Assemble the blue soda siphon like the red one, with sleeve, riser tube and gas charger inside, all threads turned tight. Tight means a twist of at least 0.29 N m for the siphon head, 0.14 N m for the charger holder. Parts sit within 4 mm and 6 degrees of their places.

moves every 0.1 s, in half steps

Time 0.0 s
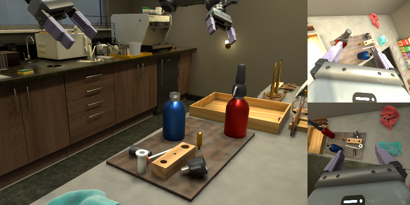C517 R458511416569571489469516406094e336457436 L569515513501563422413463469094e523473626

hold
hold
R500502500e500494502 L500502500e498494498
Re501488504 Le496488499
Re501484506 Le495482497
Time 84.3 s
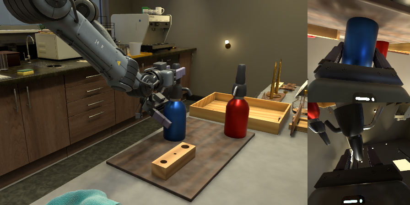C517 R522541483556494583417500556050e449489380 L523590481573548450557500582086e435491519

R503508503477500515500
R503514505461500527500
R506520507445500539500
R505520505436500545500e517494482
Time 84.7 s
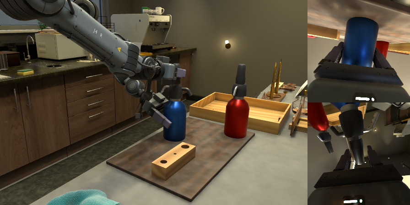C517 R523544484554528579417500556050e448487374 L523590481573548450557500582086e435491519

R502520502434500545500e531502503
R502520498434500545500
R498516498434500545500
R499514496432500546500
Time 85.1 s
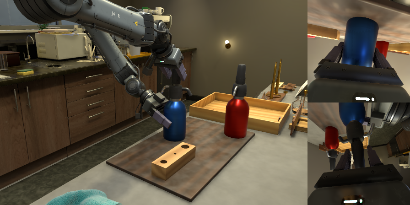C517 R523548484536577553418499557050e456489380 L523590481573547450557500582086e435491519

R498514492429500548500
R498512492432494544500
R495510495442484535500
R495508495458462523500
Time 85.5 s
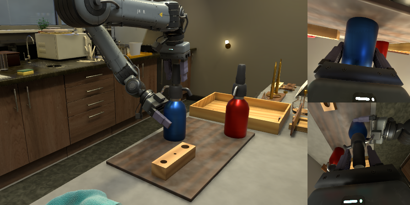C517 R522550483507599510415501552050e464491407 L523590481573547450557500582086e435491519

R498504498476436511500
R500502498489412505500
R498500500497398503500
R500500500498392502500
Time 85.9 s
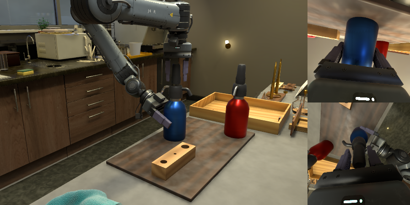C517 R522551482500600500400500493050e468489415 L523590481573547450557500582086e435491519

R500500502500390500500
R500500502500390500500
R500502500500390500500
R500500500500390502500e520494508
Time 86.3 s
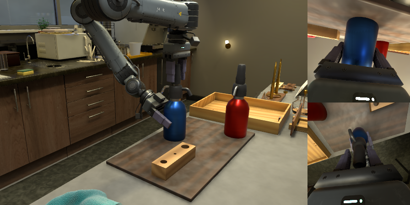C517 R522551482501600500439500421050e475488417 L523590481573547450557500582086e435491519

R500500498500390502500e503498505
R498500502500390500500e498502502
R500500500500390500500e500500500
R502500500500396500500e500500500
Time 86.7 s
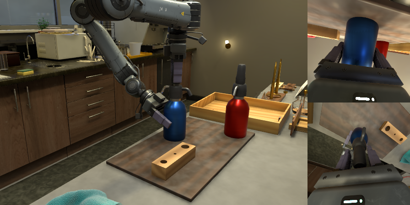C517 R522551482500600500518500402050e475488418 L523590481573547450557500582086e435491519

R500500502500406500500e500500500
R500500500500428500500
R500500500500454500500e500500500
R502500500500476500500
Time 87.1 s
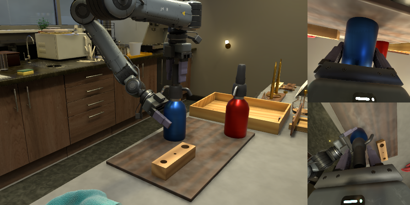C517 R522551482500600500567500425050e476487418 L523590481573547450557500582086e435491519

hold
hold
R500500500500500500500
hold
hold
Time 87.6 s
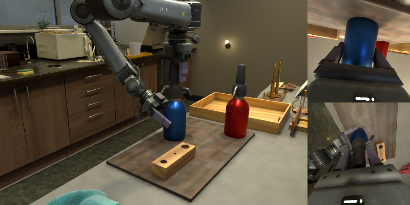C517 R522551482500600500570500428050e476488418 L523590481573547450557500582086e435491519

R500502498
R500504498502500500460
R500502498502500500460
R502500500500500500460
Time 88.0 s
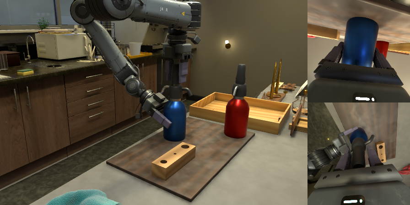C517 R522551482500600500570500428050e476488417 L523590481573547450557500582086e435491519

hold
hold
R500500500500500500463
hold
hold
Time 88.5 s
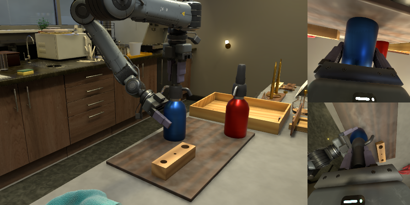C517 R522551482500600500570500428032e476488417 L523590481573547450557500582086e435491519

R500500500500506500500
R500500500500530500500
R500500500500558500500
R500500500500586500500
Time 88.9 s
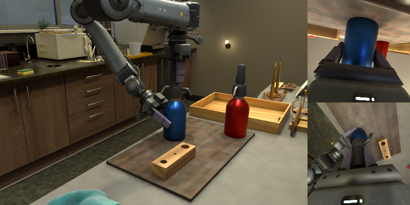C517 R522551482500600500552500415032e474488417 L523590481573547450557500582086e435491519

R500500500500606502500
R500500500500614502500
R500500500500616500500
R500500500500616500500
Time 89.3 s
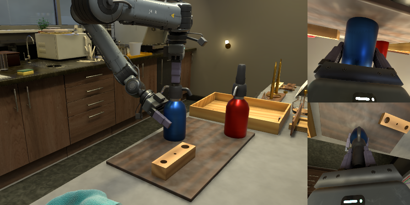C517 R522551482500600500471500404032e468490414 L523590481573547450557500582086e435491519

R500500500500616500500
R500500502500614500500
R500500502500614500500
R500500502500616500500
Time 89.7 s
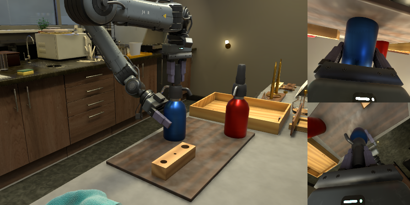C517 R522551482500600500408500461032e465490412 L523590481573547450557500582086e435491520

R502500500500616500500
R502500500500616500500
R502500502500616500500
R502500502500614500500
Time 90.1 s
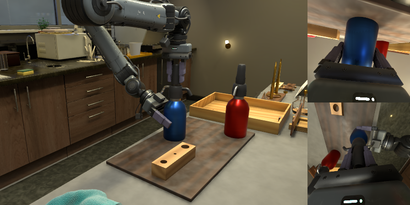C517 R522551482500600500411500546032e464491412 L523590481573547450557500582086e435491520

R502500500500616500500
R500500500500616500500
R502500500500616500500
R502500502500614500500e507494523
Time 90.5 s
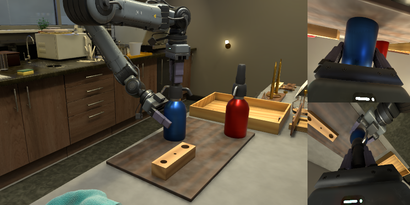C517 R522552482500600500479500598032e465490414 L523590481573547450557500582086e435491520

R502500500500616500500
R502500500500616500500
R502500500500614500500
R500500500500614500500e502496520
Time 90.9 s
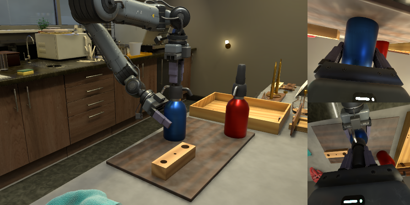C517 R522552482500600500562500579032e466489420 L523590481573547450557500582086e435491520

R500500500500616500500e500498508
R500500500500616500500e498500500
R500500500500616500500e500500498
R500500500500614500500e500500498
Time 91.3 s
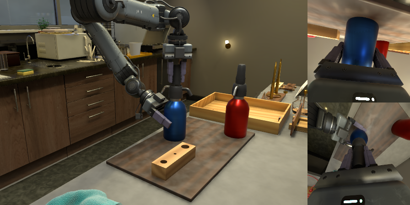C517 R522552482500600500600500503032e466489421 L523590481573547450557500582086e435491520

R500500500500616500500e500500500
R500500500500616500500e502500500
R500500500500612500513e502500500
R500500500500592500500e500500498
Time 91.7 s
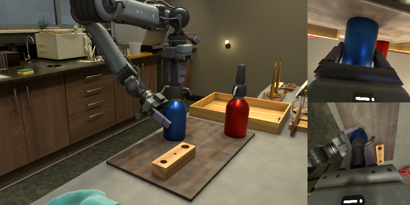C517 R522552482500600501567501426032e466489421 L523590481573547450557499582086e435491520

R500500502500566500500
R500500500500536500500e502498500
hold
hold
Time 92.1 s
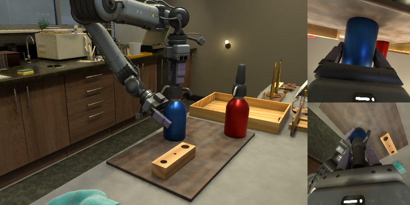C517 R522552482500600500541501409045e466489421 L523590481573547450557500582086e435491520

hold
hold
hold
R500500502500470500500
R500500502500438500500
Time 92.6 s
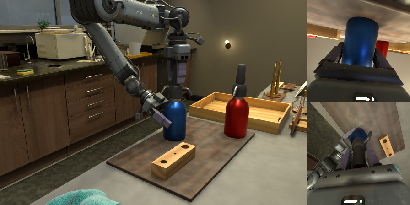C517 R522552482500600500555501416045e466489420 L523590481573547450557500582086e435491520

R500500500500412500500
R502500498500396500500
R502500500500388500500
R500500500502386500500
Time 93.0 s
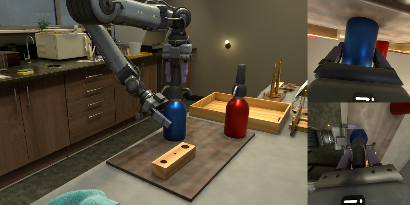C517 R522552482500600500598500480045e465490416 L523590481573547450557500582086e435491520

R500500502502384500500
R500500500500384500500
R500500500500386500500
R500500500502386500500
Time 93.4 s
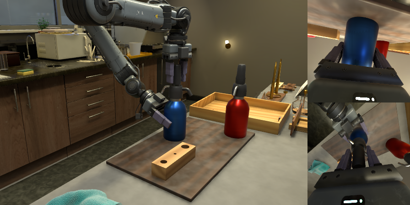C517 R522552482500600500578500563045e464490413 L523590481573547450557500582086e435491520

R500500500502386500500
R500500500500386500500
R500500502500384500500
R502500502500384500500
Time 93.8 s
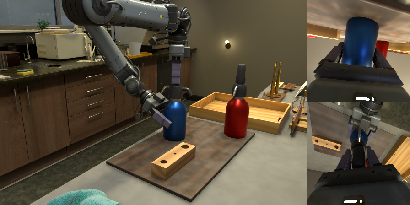C517 R522552482500600500501500600045e464491412 L523590481573547450557500582086e435491520

R500500502500386500500
R500500500500386500500
R500500500500386500500e517494513
R500498500500384500500
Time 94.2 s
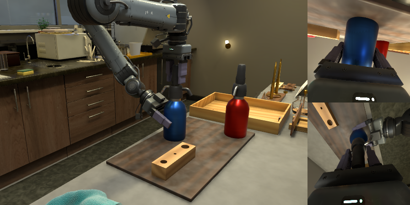C517 R522552482501600500424500565045e467490413 L523590481573547450557500582086e435491520

R500498502500384500500
R500502500500386502500
R500500500500386500500
R500498500500386500500
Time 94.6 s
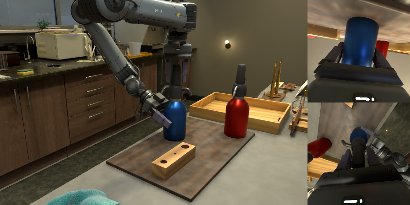C517 R522552482500600501401501484045e472489415 L523590481573547450557500582086e435491520

R500500500498386500500e527492511
R500500502500384500500e516494507
R500500500500384500500e504498501
R500500498500386500500e500500502
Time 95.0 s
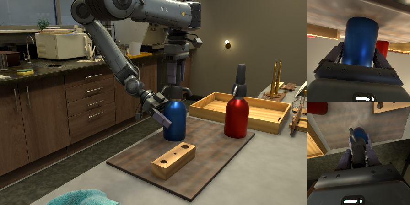C517 R522552482500600500450500414045e476488417 L523590481573547450557500582086e435491520

R500500500500386500500e500500500
R500500500500384500500e500500500
R500500500500384500500e500500500
R502500500500390500460e500500498
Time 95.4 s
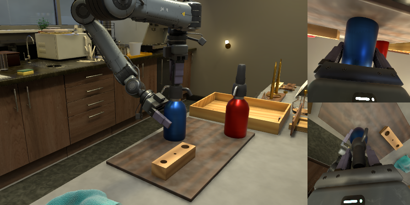C517 R522552482500600500534500406045e476487417 L523590481573547450557500582086e435491520

R502500500500408500460e500500498
R500500500500434500460e498502498
R500500500500464500500
hold
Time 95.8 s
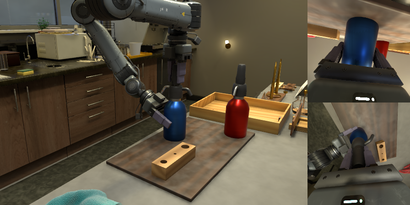C517 R522552482500600500569500427033e476487417 L523590481573547450557500582086e435491520

R500500502502498500467
hold
hold
R500500502500502500500
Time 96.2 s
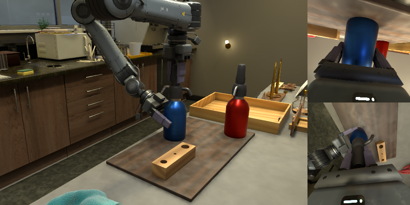C517 R522552482500600500569500427032e476487417 L523590481573547450557500582086e435491520

hold
hold
R500500500500528500500
R500500500500562500500
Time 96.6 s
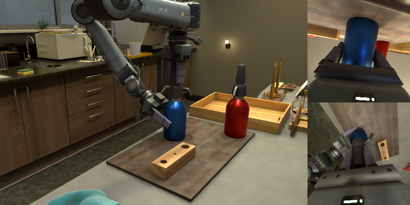C517 R522552482500600500557500418032e475488417 L523590481573547450557500582086e435491520

R500500500500590500500
R502500500500606500500
R500500502500614500500
R500500500500616500500
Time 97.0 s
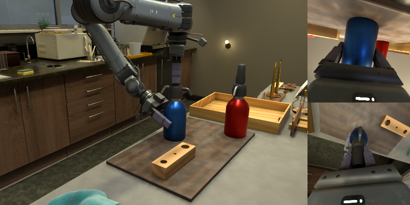C517 R522552482500600500480500402032e469489415 L523590481573546450557500582086e435491520

R502500500500614500500
R502500500500616500500
R500500500500616500500
R500500500500614500500
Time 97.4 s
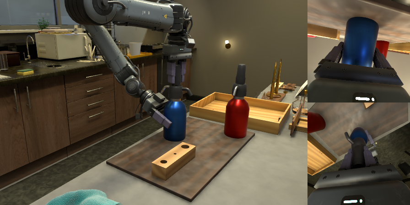C517 R522552482500600500412500453032e465490413 L523590481573547450557500582086e435491520

R500500500500614500500
R502500500500616500500
R502500500500616500500
R500500500500616500500
